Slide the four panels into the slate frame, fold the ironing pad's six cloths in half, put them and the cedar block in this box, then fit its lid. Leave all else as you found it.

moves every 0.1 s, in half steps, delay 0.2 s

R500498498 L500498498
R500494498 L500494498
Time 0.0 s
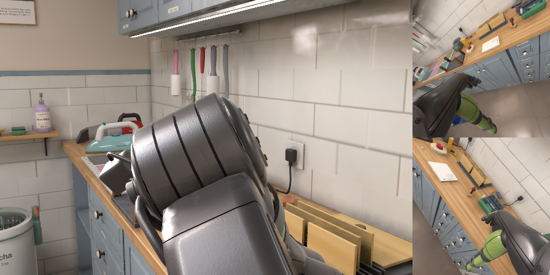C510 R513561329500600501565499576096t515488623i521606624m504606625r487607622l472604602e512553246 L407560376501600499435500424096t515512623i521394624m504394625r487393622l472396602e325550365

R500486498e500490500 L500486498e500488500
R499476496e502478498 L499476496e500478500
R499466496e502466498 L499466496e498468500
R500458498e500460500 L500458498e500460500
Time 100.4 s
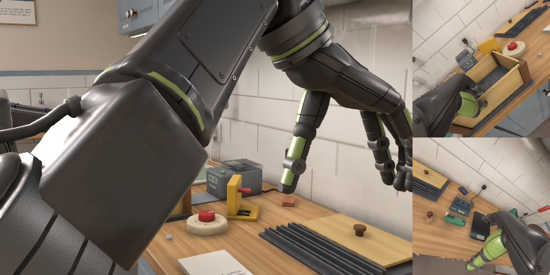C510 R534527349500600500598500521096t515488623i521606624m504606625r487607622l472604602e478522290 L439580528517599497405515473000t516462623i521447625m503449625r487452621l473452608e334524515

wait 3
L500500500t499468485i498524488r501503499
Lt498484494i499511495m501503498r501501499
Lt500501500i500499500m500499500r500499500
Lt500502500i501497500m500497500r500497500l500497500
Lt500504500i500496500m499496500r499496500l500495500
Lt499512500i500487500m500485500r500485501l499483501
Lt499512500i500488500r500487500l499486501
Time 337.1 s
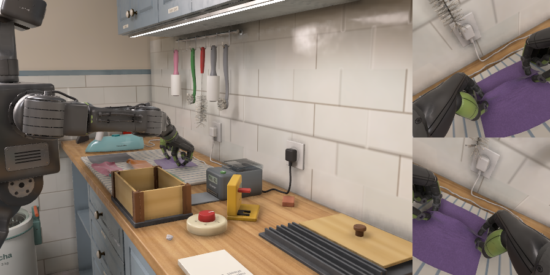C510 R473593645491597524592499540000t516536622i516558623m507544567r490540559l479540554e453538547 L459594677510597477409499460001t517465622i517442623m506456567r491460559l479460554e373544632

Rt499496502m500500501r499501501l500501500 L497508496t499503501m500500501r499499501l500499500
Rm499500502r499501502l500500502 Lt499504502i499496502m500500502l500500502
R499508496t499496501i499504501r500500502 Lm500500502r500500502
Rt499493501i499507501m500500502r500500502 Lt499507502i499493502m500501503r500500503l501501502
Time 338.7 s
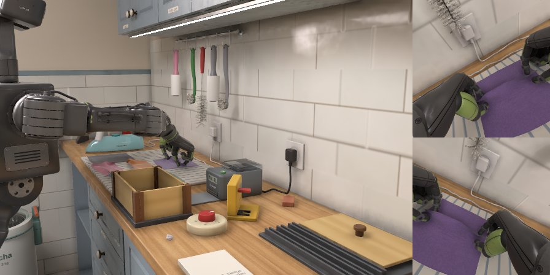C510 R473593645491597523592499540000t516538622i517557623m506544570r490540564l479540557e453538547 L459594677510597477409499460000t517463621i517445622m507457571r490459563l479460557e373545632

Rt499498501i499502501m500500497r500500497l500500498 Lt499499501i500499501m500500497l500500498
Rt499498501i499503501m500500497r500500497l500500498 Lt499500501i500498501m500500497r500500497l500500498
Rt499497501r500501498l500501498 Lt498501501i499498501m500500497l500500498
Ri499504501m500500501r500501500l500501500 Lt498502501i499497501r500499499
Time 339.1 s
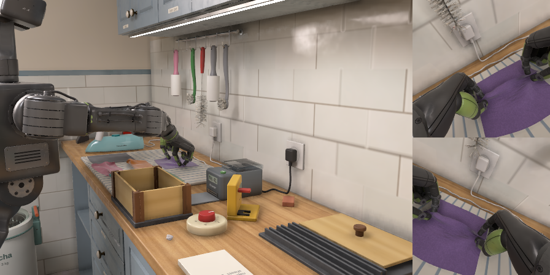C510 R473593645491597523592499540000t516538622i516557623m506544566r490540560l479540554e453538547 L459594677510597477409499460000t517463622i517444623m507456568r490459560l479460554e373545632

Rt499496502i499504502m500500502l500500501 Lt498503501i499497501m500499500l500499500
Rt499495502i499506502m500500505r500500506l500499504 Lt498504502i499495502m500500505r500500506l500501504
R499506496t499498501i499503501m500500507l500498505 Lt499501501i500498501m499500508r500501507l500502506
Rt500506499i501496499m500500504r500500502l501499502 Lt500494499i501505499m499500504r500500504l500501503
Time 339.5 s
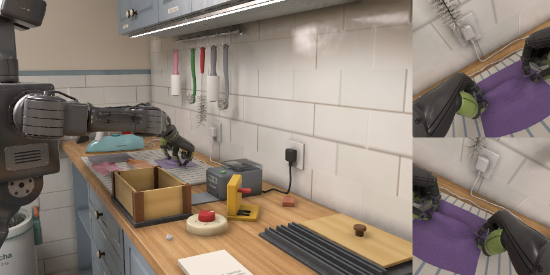C510 R473593645491597524592499540000t516538623i516558624m506544568r490540562l478540555e453538547 L460594677510597477409500460000t516463623i516442624m507456568r490459560l478460554e373544632

Rt501512496i502489496m500500498r500500497l501501498 Lt500488496i502512496m500500498r500499498l500499498
Rt501513495i502488496l501501497 Lr500500497l501499497
Rm500500497r500500497 Lt500488496i502510496m500500497r500500497
Rm500500497r500500497l500500498 Lt500487496i502510496m500500497r500500497l501499498
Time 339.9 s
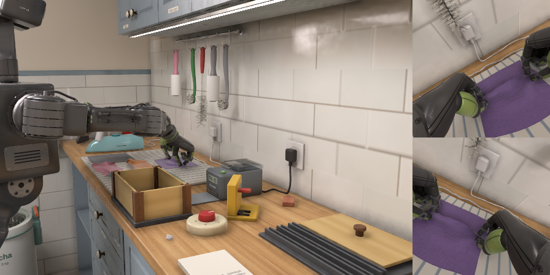C510 R473593645491597524592499540000t516541622i517557624m507544570r490540562l479540555e453538547 L459594677510597477409499460000t517461623i517445624m506456569r490459562l479460555e373544632

R499508496m500500497l500500498 Lm500500497l500499498
Rm500500497r500500497l500500498 Li501511496m500500497r500500497l500500498
Rm500500497l500501498 Lt500487495m500500497l500500498
Rm500500497r500501498 Lr499499498l500499498
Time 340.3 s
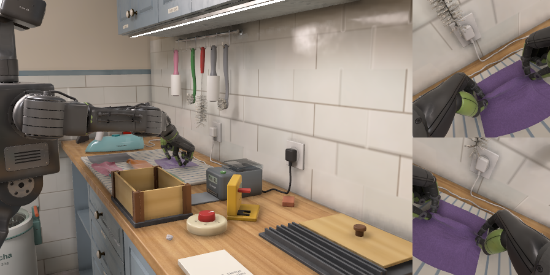C510 R473593645491597524592499540000t516541622i517556623m507544566r490540559l479540553e453538547 L459594677510597477409499460000t517461623i517445624m506456566r490459559l479459553e373544632

Rm500501498l500501499 Li502512495m500499498
Rm500501498r499501499l500501499 Lr500499499
Rr499501499 Lt500486495r500499499
R497504496 L500506498
R497496496r500502499 L500498498r500499499
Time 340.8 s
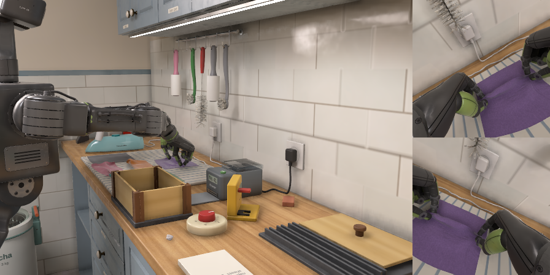C510 R473593645491597524592499540000t516541622i517556623m507545563r490541557l478542551e453538547 L459594676510597477409499460000t517461623i516445624m506455563r490458557l478458551e373544632

R497484496498500502500 L497486496
R495470497i502489496 L497470496
R495454495t501505499i501494498 L495456495
R497446492498498500500t500501500i500499500 L497446492502502500500
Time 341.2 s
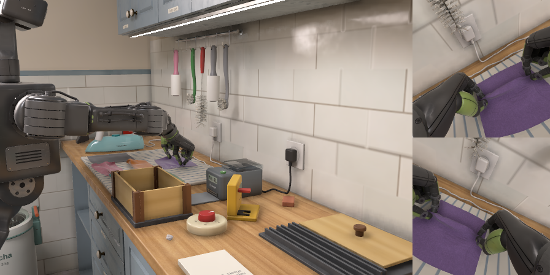C510 R473590645490597523592500540000t516542622i517556623m507545562r490543556l478542551e454536546 L460590677509597477409499460000t517460623i516445624m506455563r490457556l478458551e372544633

R502444489 L498442490
R506446487i500498500m500500501 L504444485500500500500
R510448486 L505446483
R512448484500498500500t500502500i500497499r500500501 L507448483500498500500
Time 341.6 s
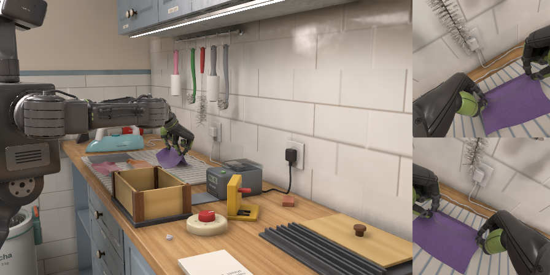C510 R473579644490597522592500540000t515541622i517557624m507545563r490543556l478542551e456530545 L460580676509597477408499460000t517460623i516445624m506455563r490457556l478458551e371540635

R515458477t500503500 L510456476
R521472468500498500500 L517472467500498500500
R526486459i500497499 L524484460
R532494456i501496499 L529492455
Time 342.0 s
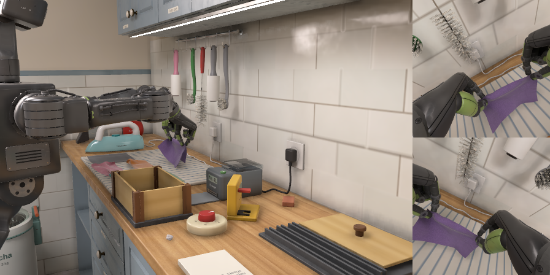C510 R477571640490597522591500541000t515541623i516557624m507545563r490543557l478542551e461526541 L463572672509597477409499459000t517460623i516445624m506455563r490457556l478458551e371537635

R533498454500498502500t501503499 L531496453500498500500
R531498455 L529498453
R529496455500498500500t500504499 L527496453e518496489
R529496455i500496499 L529496453e522492486
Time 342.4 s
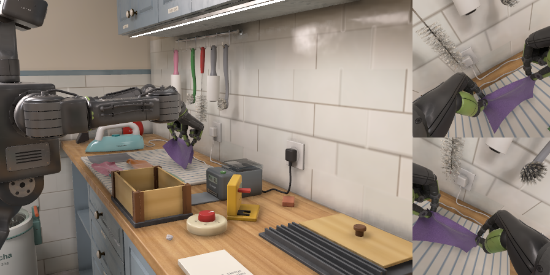C510 R484570631489597522591501542000t516541623i517556624m507545563r490543557l478542551e468526531 L469571662510597477409499458000t517460623i516445624m506455563r490457556l478458551e374538634

R531496455 L529496453500498500500
R531498455500498500500i500495499 L529498453
R533498454 L529498453
R531498455 L529496455500498500500
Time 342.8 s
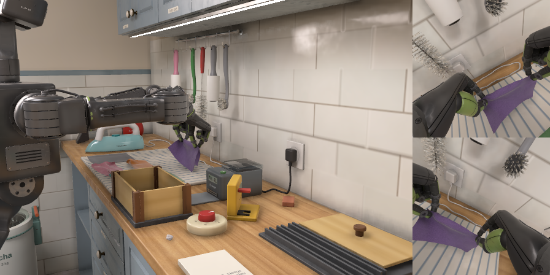C510 R491570621489597522590500543000t515541623i516556625m507545563r490543557l478542551e474526522 L476571652509597477410499457000t517460623i516445624m506455563r490457556l478458551e377537631

R530498457t501505498i501495498 L529496455
R530500457500498500500 L527498455
R528506459 L526506457
R524512462 L522512460
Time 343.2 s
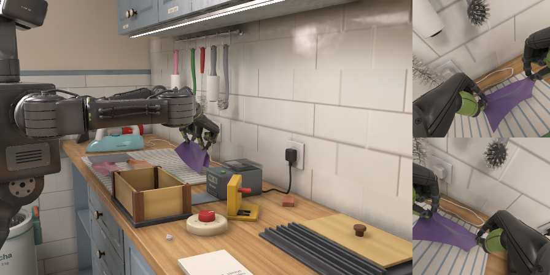C510 R498570612489597522590500544000t516541623i516556625m507545563r490543557l478542551e478526512 L483571643509597477410499456000t517460623i516445624m506455563r490457556l478458551e383537627

R507520468 L507520467
R486526476 L486526474
R468528479t500505499 L467528481
R458526480 L457528483e460528527
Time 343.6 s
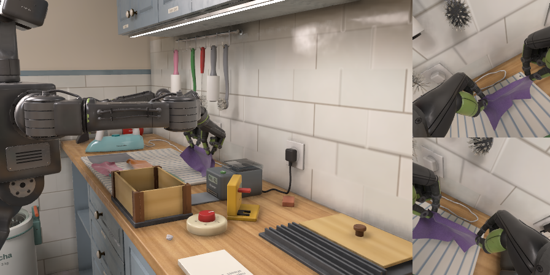C510 R500575605489597522590500544000t516541623i516556625m507545563r490543557l478542551e480528506 L485575635509597478410499456000t517460623i516445624m506455563r490457556l478458551e383540626

R456528481 L456528481e459524525
R460530480 L458530478
R462532480 L460534480
R463534482 L463534482500500500500
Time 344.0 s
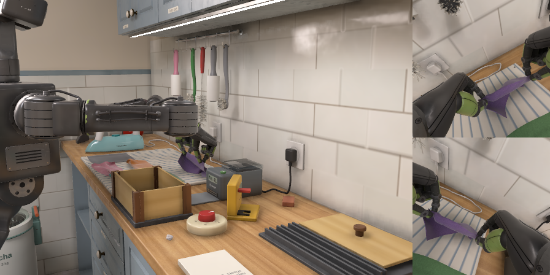C510 R492582601489597522590500544000t515542624i516556625m507545563r490543557l478542551e481531502 L477582632510597478410499456000t517460623i516445624m506455563r490457556l478458551e373547632

R467534485 L469532483
R474530488 L473530486
R480524491 L480524491
R487516494 L487516494
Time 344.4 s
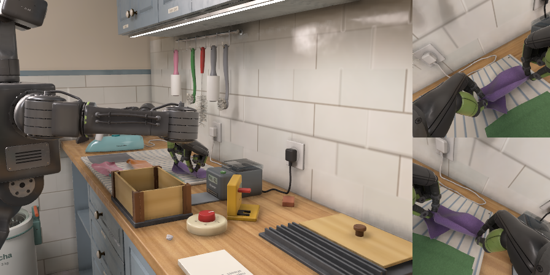C510 R485589597489597522590500544000t515542624i516556625m507545563r490543557l478542551e481535500 L470589628510597478410499456000t517460623i516445624m506455563r490457556l478458551e367552634

R493508495 L491508495
L496502499
hold
hold
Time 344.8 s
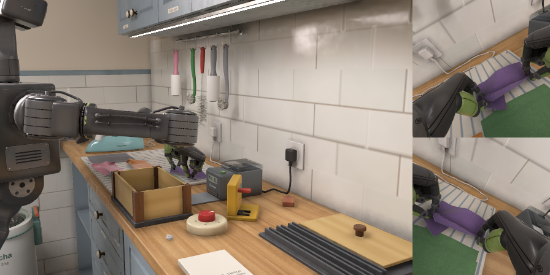C510 R484592596489597522590500544000t515542624i516556625m507545563r490543557l478542551e481536499 L468592627510597478410499456000t517460623i516445624m506455563r490457556l478458551e365554634

hold
hold
R498498500
R496498503 L498498502
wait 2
L498498500
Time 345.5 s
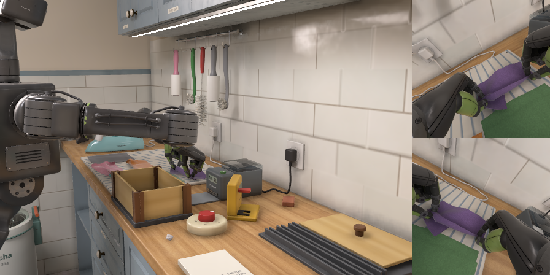C510 R483592597489597521590501544000t515542624i516556625m507545563r490543557l478542551e481536500 L469592628510597478410499456000t517460623i516445624m506455563r490457556l478458551e365554634

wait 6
R500492500 L498492498
R502484500 L500484500
R504474501 L502474502
R505466503502500500500 L504466501
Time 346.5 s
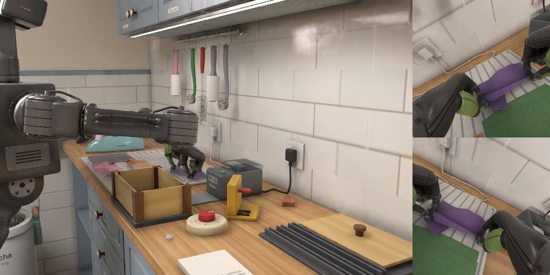C510 R484591597489597521590500544000t515542624i516556625m507545563r490543557l478542551e481536500 L469591628510597478410499456000t517460623i516445624m506455563r490457556l478458551e365553634

R509458505 L507456503500498498500
R511454504 L511452504
R517454507 L515452508
R522456511 L520456509
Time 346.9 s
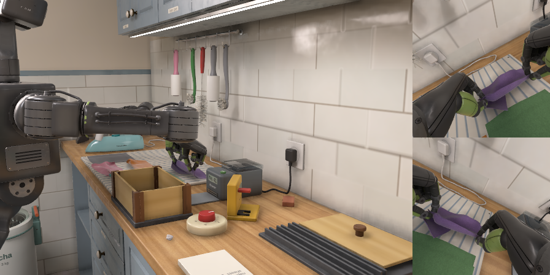C510 R486584598489597522590500544000t515542624i516556625m507545563r490543557l478542551e481532500 L470584629511597478411500455000t517460623i516445624m506455563r490457556l478458551e368549634

R524458512 L524456512
R524458512 L526458512
R527462514 L529462514
R529468516 L530468513
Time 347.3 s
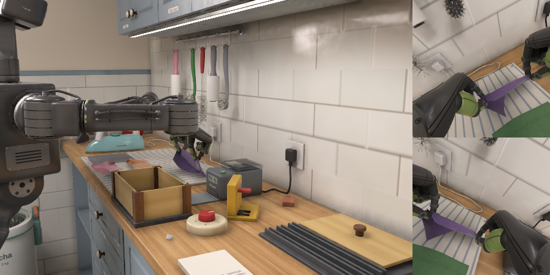C510 R492574601489597522590500544000t515542624i516556625m507545563r490543557l478542551e481528502 L476574632510597477410499455000t517460623i516445624m506455563r490457556l478458551e374544632

R529478516 L529476514
R529484514 L527484514
R520488509 L520488511
R513490506 L511492506
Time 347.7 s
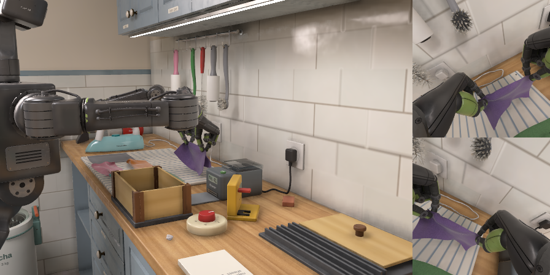C510 R499569604489597522590500544000t515542624i516556625m507545563r490543557l478542551e481526505 L483569635510597477410499456000t517460623i516445624m506455563r490457556l478458551e381538628

R505494503502500498500 L505494503
R498496500 L498496500
hold
hold
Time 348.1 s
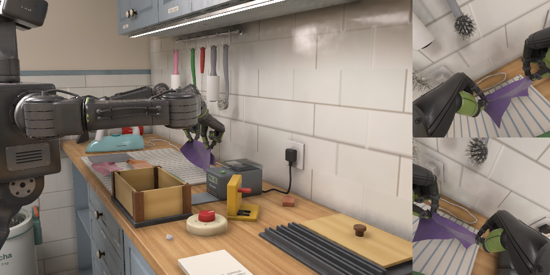C510 R501568605489597523590499545000t515542624i516556625m507545563r490543557l478542551e480525506 L485568636510597477410499455000t517460623i516445624m506455563r490457556l478458551e383537626

hold
hold
hold
hold
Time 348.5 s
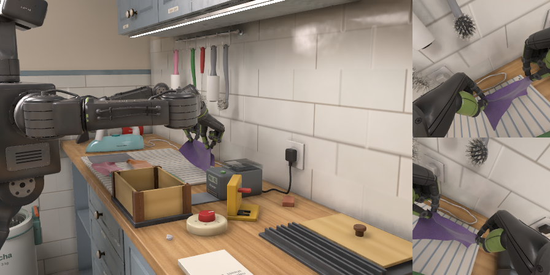C510 R501568605490597523590499544000t515541624i516556625m507545563r490543557l478542551e480525506 L485568636511597478411500455000t517460623i516445624m506455563r490457556l478458551e383537626

hold
hold
hold
hold
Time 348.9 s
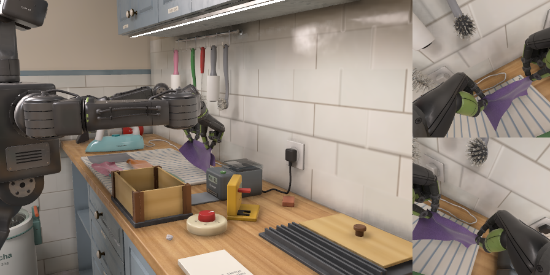C510 R501568605490597523590499544000t515541624i516556625m507545563r490543557l478542551e480525505 L485568636511597478411500455000t517460623i516445624m506455563r490457556l478458551e383537626

hold
hold
hold
hold
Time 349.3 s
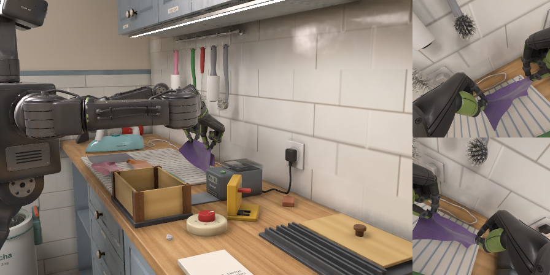C510 R501568605490597523590499544000t515541624i516556625m507545563r490543557l478542551e480525505 L485568636511597478411500455000t517460623i516445624m506455563r490457556l478458551e383537626

hold
hold
hold
hold
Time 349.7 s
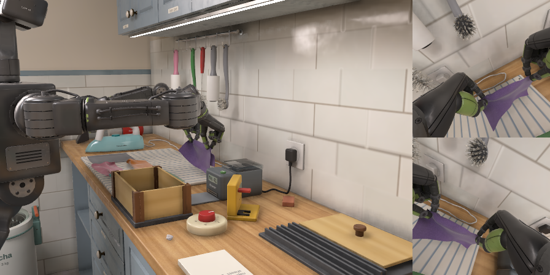C510 R501568605490597523590499544000t515541624i516556625m507545563r490543557l478542551e480525505 L485568636511597478411500455000t517460623i516445624m506455563r490457556l478458551e383537626

R498498498500500498500 L498498498500500498500
R498498500501500496500 L498498500501500496500
R498498500505502493500 L498498500505500493500
R498500498506502489500 L496498501506500489500e486506512
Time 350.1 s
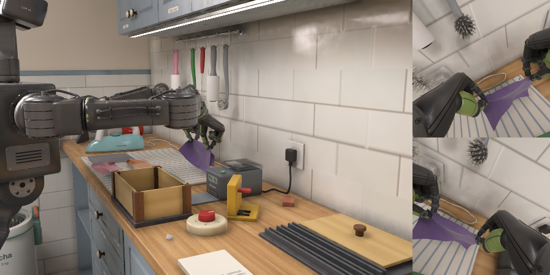C510 R501568605491597523590498544000t515541624i516556625m507545563r490543557l478542551e480525505 L485568636511597478411500455000t517460623i516445624m506455563r490457556l478458551e383538627

R500500498506500487500 L496500501506500487500
R498500500508500485500 L498500500508500485500
R498502500507500483500 L498502498507500483500
R498502500507500483500 L498500498507500483500
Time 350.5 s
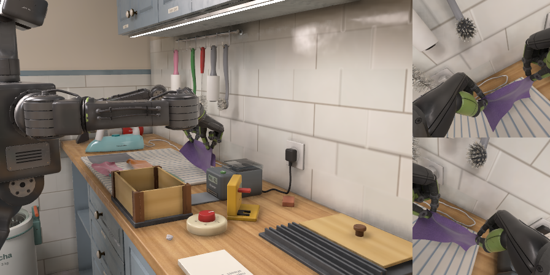C510 R501568605499596527589489544000t515541624i516556625m507545563r490543557l478542551e481526503 L486568637519596482411510456000t517460623i516445624m506455563r490457556l478458551e378540630

R500502500508500485500 L498502500507500483500
R500500500508500485500 L498500500508502485500
R500500498508500485500 L498502498508502485500
R498500498510500484500 L500500500507500483500
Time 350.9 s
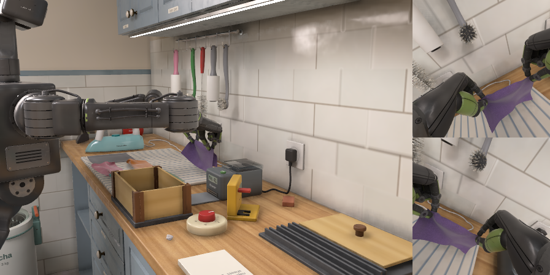C510 R502569606511594533587475543000t515541624i516556625m507545563r490543557l478542551e481528502 L486569637532594488413524457000t517460623i516445624m506455563r490457556l478458551e374545632

R498502500509500482500 L500502500507500483500
R500502500507500483500 L500500498509500482500
R500502500508500485500 L498502498508500485500
R500500500508500485500 L498500500508500485500
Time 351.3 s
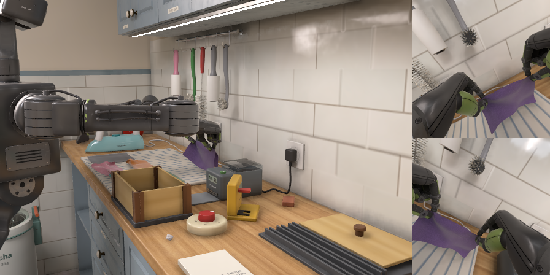C510 R503569606522590538583462541000t515541624i516556625m507545563r490543557l478542551e481531501 L487569637543590493417537459000t517460623i516445624m506455563r490457556l478458551e370550633

R498500500508500485500e499500506 L500500500508500485500
R498500500506500487500e499486508 L500500498506500487500
R498498500505500491500e500468510 L498500498505500491500
R498498500503500495500e498456514 L496500501503500493500e496504501
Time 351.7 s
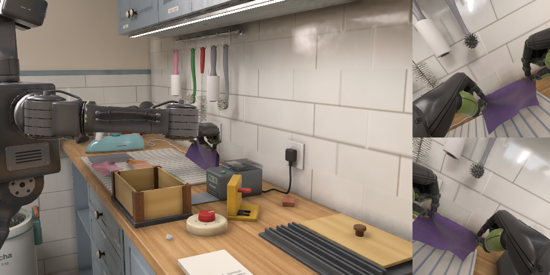C510 R503570607532584543578451538000t515541624i516556625m507545563r490543557l478542551e481531501 L488570637553585498421548461000t517460623i516445624m506455563r490457556l478458551e367555633

R498498498502500498500e498470511
L498496498
hold
R500496498
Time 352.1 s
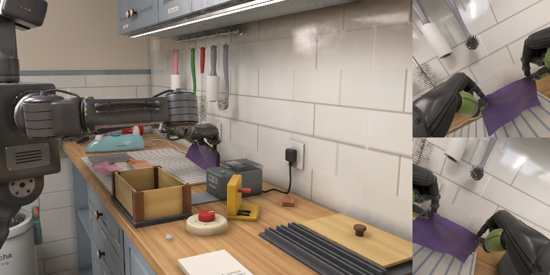C510 R503570607535582545576447538000t515541624i516556625m507545563r490543557l478542551e481525502 L488570638556583500423552462000t517460623i516445624m506455563r490457556l478458551e366555633

hold
hold
hold
hold
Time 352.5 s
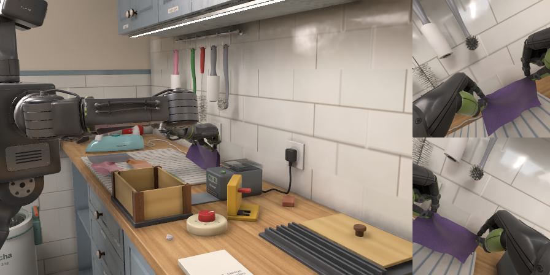C510 R504570607534582545576448538000t515541624i516556625m507545563r490543557l478542551e481525502 L488570638556583500423552462000t517460623i516445624m506455563r490457556l478458551e366555633

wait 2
R495496497498500502500 L495496497498500502500
R491494495 L491494495499500504500
R489490496497500507500 L487490496497500507500
R485488492496500511500 L485488492496500511500
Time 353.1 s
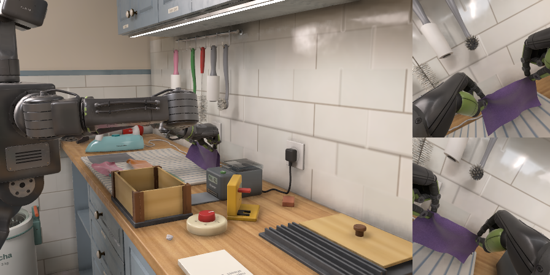C510 R503569606534583544577449538000t515541624i516556625m507545563r490543557l478542551e481524502 L488569637555584499422550462000t517460623i516445624m506455563r490457556l478458551e366555633

R480486491494500511500 L482486491494500513500
R478486489492500513500 L480486489494500515500
R476488488492500515500 L476490488492500515500
R474492488492500515500 L474492488492498515500
